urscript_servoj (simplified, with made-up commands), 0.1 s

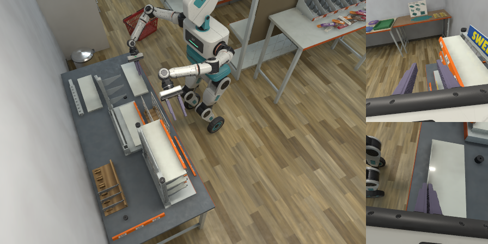R joints 84 69 -114 87 -50 46 -83, 468 -318 48, 15 55 -82, 97 -23 2, 3. L joints 120 26 -119 54 -122 100 90, 640 482 482, 21 86 -47, 97 -24 0, 54. Torso joints 331. Base. Camera 1123 1154 1709, -33 -43 -84, -79 61 -1
right: servoj([1.4574, 1.2014, -1.9916, 1.5159, -0.8760, 0.8082, -1.4572])
right: rq_move(250)
left: servoj([2.0941, 0.4489, -2.0725, 0.9434, -2.1358, 1.7467, 1.5734])
left: rq_move(148)
set_torso([0.331])
set_base([0.000, 0.000, 0.0000])

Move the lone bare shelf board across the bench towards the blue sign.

right: servoj([1.4742, 1.2012, -2.0204, 1.5226, -0.8668, 0.7880, -1.4680])
right: rq_move(255)
left: servoj([2.0951, 0.4507, -2.0727, 0.9460, -2.1361, 1.7474, 1.5740])
set_base([0.000, 0.000, 0.0004])
